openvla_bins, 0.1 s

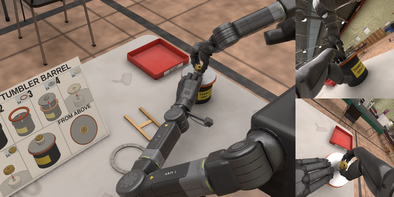R 196 -118 1540, -1 75 66, -45 -59 67, 25, tips 14 27 124, 24 67 125, 5 67 124, -10 43 56, -22 41 51. L 181 -32 1525, 25 -4 97, -22 97 10, 61, tips 15 -9 125, 21 -85 126, 4 -85 125, -12 -85 122, -27 -87 109. Base. Camera 1062, 1 -75 -66

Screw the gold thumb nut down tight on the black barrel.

128 128 128 129 150 148 25 128 128 128 128 128 128 128 128 128 128 128 128 128 128 128 128 128 128 128 128 128 121 128 128 128 128 128 128 128 128 128 128 128 128 128 128 128 128 128 128
